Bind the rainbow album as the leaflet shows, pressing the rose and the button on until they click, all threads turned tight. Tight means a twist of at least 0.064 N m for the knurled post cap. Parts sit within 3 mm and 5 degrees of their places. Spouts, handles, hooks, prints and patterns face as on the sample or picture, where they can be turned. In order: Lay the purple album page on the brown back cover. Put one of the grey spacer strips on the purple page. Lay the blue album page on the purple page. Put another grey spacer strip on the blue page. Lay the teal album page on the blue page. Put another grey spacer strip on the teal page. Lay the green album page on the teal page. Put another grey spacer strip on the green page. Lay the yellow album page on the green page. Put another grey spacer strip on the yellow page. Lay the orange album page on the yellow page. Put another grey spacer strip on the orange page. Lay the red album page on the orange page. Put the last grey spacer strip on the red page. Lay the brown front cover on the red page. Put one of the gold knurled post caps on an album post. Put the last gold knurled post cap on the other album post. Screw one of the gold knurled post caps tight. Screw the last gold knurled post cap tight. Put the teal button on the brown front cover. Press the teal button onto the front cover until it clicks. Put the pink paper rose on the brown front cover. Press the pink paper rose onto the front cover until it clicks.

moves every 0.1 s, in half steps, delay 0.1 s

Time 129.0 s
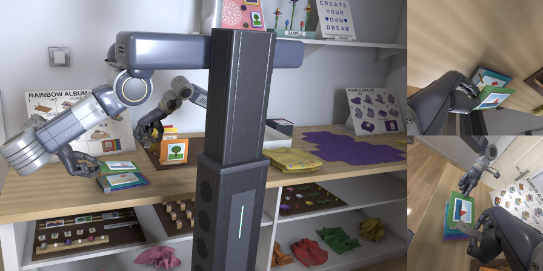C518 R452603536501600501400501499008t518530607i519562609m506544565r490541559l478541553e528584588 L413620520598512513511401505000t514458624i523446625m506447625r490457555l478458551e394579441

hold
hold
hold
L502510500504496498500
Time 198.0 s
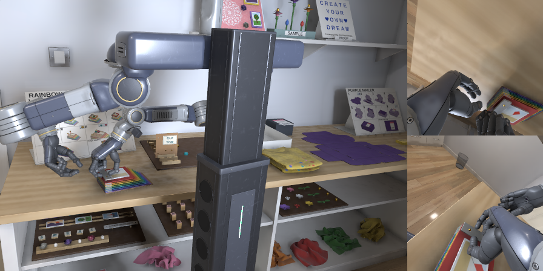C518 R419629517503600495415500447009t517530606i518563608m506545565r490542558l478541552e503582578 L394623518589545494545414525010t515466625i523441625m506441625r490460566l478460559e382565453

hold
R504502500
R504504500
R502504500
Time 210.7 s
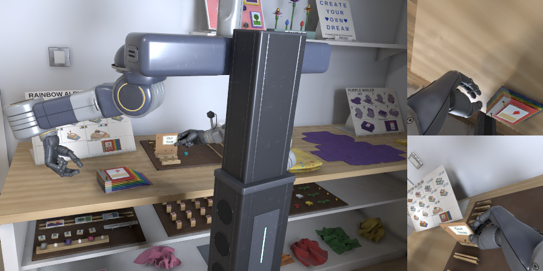C518 R475623600415542468464500593000t515541625i524554625m506554625r490540565l479539558e571608526 L394623518589545494545414525010t515466625i523441625m506441625r490460566l478460559e389562456

Ri498491496m500490495r500500497l501501497
Rr500500497
R502496498r500500497l500500498
R502478498i498491497r500500497l500500498e511494513
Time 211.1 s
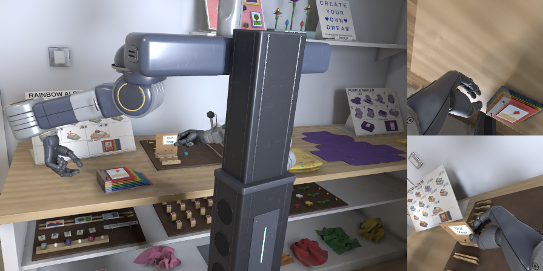C518 R475623600415542468464500593000t515541624i524554625m508554625r490540561l479540555e571608526 L394623518589545494545414525010t515466625i523441625m506441625r490460566l478460559e389562456

R500458498498500500500
R497454494496500498500r500501497l500501498
R490460483491500495500
R481470468481500488500
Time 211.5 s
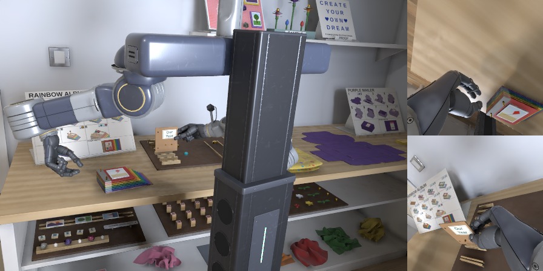C518 R474614598416543466465504593000t515541624i524554625m508554625r490541558l479541553e574606530 L394622518589545494545414525010t515466625i523441625m506441625r490460566l478460559e389562456

R471476450470500481500r500501498l500501498
R458474432455502472500e484480548
R444474417442504463500e467470573
R435484408434504456500r499502499e453452599
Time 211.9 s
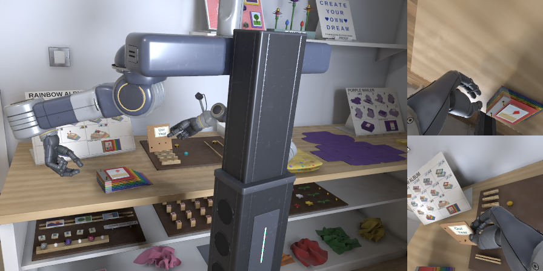C518 R464609583425546452470541586000t515541624i524554625m508554625r490541556l478541551e571602540 L395622518589545494545414525010t515466625i523441625m506441625r490460566l478460559e389562456

R433494404429504452500e431444603
R433504400432504454500e413450582
R432510396436502458500e407462555
R436510395444502463500e404472531
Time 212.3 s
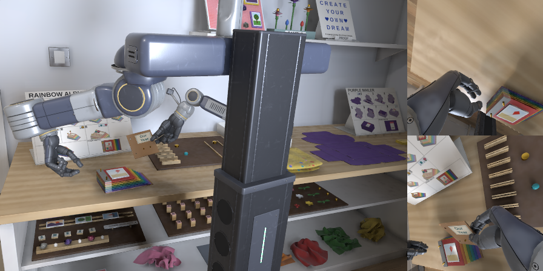C518 R449610561439540431495584553000t515541624i524554625m508554625r490543556l478542551e554591558 L394623518589545493545414525010t515466625i523441625m506441625r490460566l478460559e389562456

R438508395451502468500e409480514
R445508405457502474500e420486503
R454506420466502477500
R466508439474502482500
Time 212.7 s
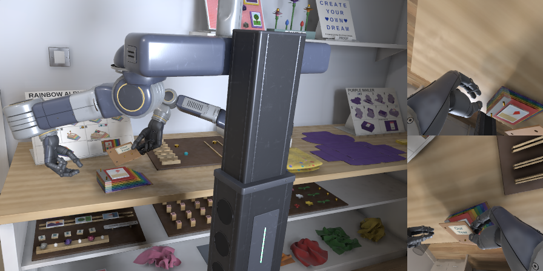C518 R438611541445529422513596526000t515541624i524554625m508554625r490543556l478542551e540589560 L394623518589545494545414525010t515466625i523441625m506441625r490460566l478460559e389562455

R476514452481500488500
R485522471487500493500
R495526488
R502518496
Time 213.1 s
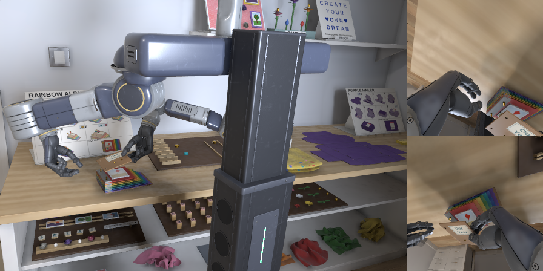C518 R432616532447523418522597513000t515541624i524554625m508554625r490543556l478542551e530589557 L394623518589545494545414525010t515466625i523441625m506441625r490460566l478460559e389562455

hold
hold
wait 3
R504498502
hold
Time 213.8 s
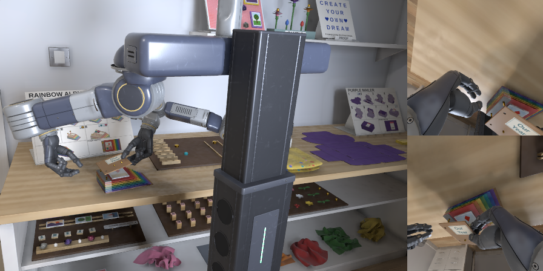C518 R432616532447523418522597514000t515541624i524554625m508554625r490543556l478542551e531589557 L394623518589544494545414525010t515466625i523441625m506441625r490460566l478460559e389562455

hold
hold
R502510500500502500500
R502520500
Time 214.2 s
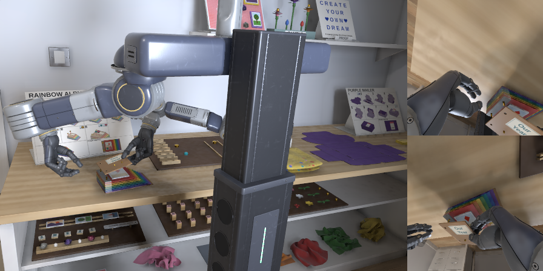C518 R433617533447523419522597514000t515541624i524554625m508554625r490543556l478542551e531590557 L394623518589545494545414525010t515466625i523441625m506441625r490460566l478460559e389562455

R502520498
R502516498t503519492m498490495
R504512500
R504510500
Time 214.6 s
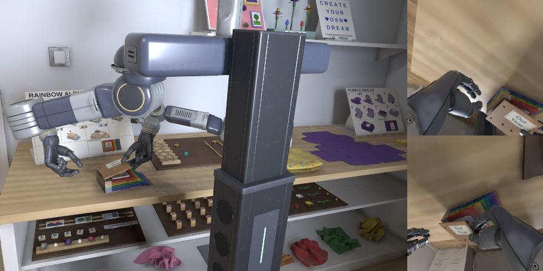C518 R432621532446523419522597513000t516541624i524554625m507554625r490543556l478542551e531591555 L394623518589545494545414525010t515466625i523441625m506441625r490460566l478460559e389562455

R502506500
hold
hold
Rt502514495i498493498m499493497
Rt501505498i499498499m499497499
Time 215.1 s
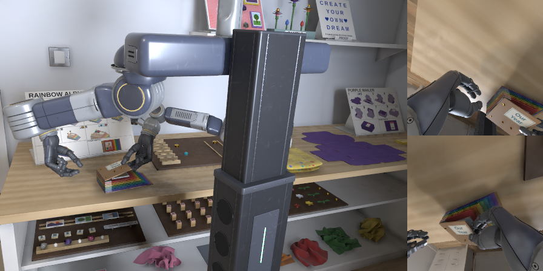C518 R432622532446523419522597513000t516541624i524554626m507554625r490543556l478542551e531591555 L394623518589545494545414525010t515466625i523441625m506441625r490460566l478460559e389562455

R502496498t500499500i500501500m500501500
Rt500498500i500502500m500502500
Rt500497500i500503500m501504500
Rt500496500i500504500m500504500
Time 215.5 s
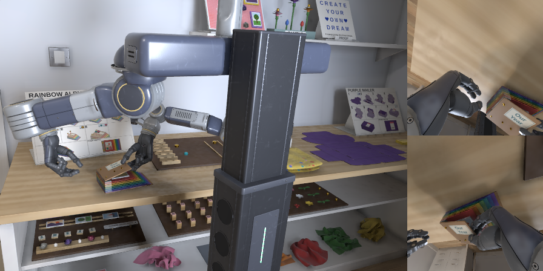C518 R432622532446523419522597513003t515538625i524556626m507556626r490543556l478542551e531591555 L394623518589545494545414525010t515466625i523441625m506441625r490460566l478460559e389562455

Rt500496500i500504500m500504500r500498504l500499504
Rm499502500r500499504l500499503
Ri500501500r500498507l501498506
Rr500500504l501499503
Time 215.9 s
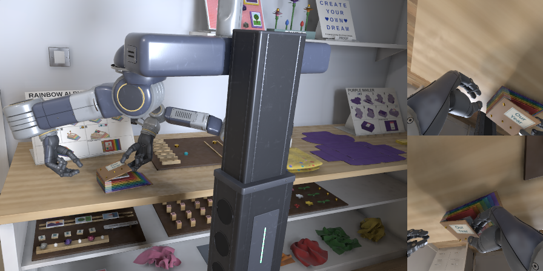C518 R432622532446523419522597513010t515535625i524560626m507559625r490541560l478540555e531591555 L394623518589545494545414525010t515466625i523441625m506441625r490460566l478460559e389562455

R506500501m500501500r500500503l500500503
R517500508m500502500r500500502l500500502
R530500515r500500502e523500506
R538488521r500500502
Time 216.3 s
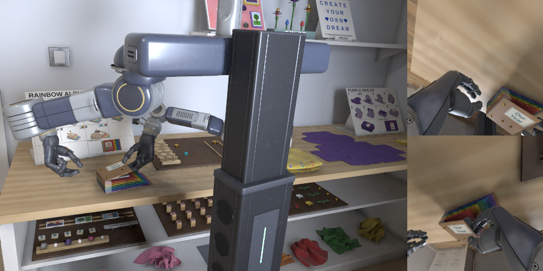C518 R434622534446524419522597514010t515535625i524560626m506560625r490541564l478540558e532592555 L394623518589544494545414525010t515466625i523441625m506441625r490460566l478460559e389562455

R542476522m500499500l501500501
R536470519r500499501
R525470514r500499501
R515482509
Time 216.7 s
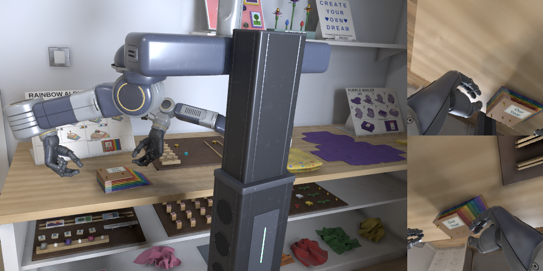C518 R442617538446523419522597513010t515535625i524560626m506560625r490541565l479539559e539592557 L394623518589545494545414525010t515466625i523441625m506441625r490460566l478460559e389562456

R506494501
hold
hold
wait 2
R508498519511490505500t500492500i500507500m500508500 L502494496506512503500
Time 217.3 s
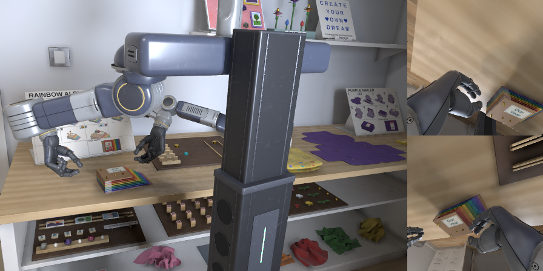C518 R443616539446523419522597513010t515534625i524560626m506560625r490540566l479539559e540591557 L394623518589545494545414525010t515466625i523441625m506441625r490460566l478460559e389562456

R516500543521476508500t500489500i500510500m500511500 L499488494515524507500
R522500568531464513500m500509500 L497484492521532508500
R528500584540454518500 L497480488525540510500
R531500600548444522500e501450538 L497478486531548511500
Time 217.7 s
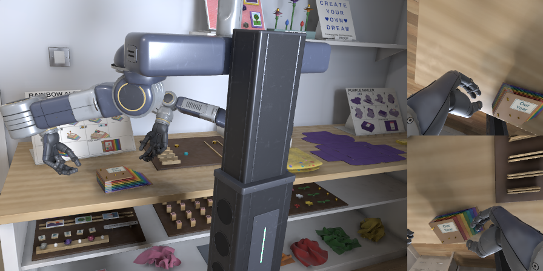C518 R447616550462535415509593535030t515525625i524570626m506570625r490540566l479539559e539587561 L393620516584550482552415505010t515466625i523441625m506441625r490460566l478460559e389561453

R532502608554438523500e505448538 L497478484535554513500
R532502610554438523500e511456529 L497478486537556513500e498488460
R532504610554438523500e516466521 L497478486537558513500
R532504610555438525500e520474516 L499482486536558515500
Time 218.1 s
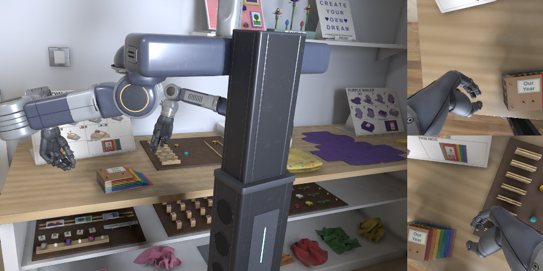C518 R456619578495568427465567566031t515524625i524570626m506570625r490540566l479539559e542575569 L391616512565567464550427454010t515466625i523441625m506441625r490460566l478460559e388558441

R534504609552440523500 L499484488536556515500
R536502609552442523500 L499488492537556513500
R538500605550442523500 L501492494537558513500
R539500601548444522500 L503494494537558515500
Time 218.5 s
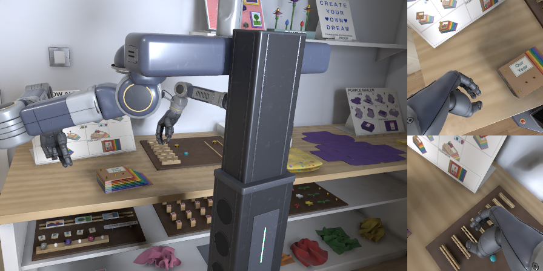C518 R464620604507591460427532560031t515524625i524570626m506570625r490540566l479539559e549573571 L389614511540584462528450418010t515466625i523441625m506441625r490460566l478460559e390561431

R539500595546448520500e528498501 L503494492537558515500e516520460
R538500583540456516500 L505494491535558513500e519520462
R532500569533464513500 L509496491535558513500e523528466
R523508550525472510500 L509498489535556513500e525532468
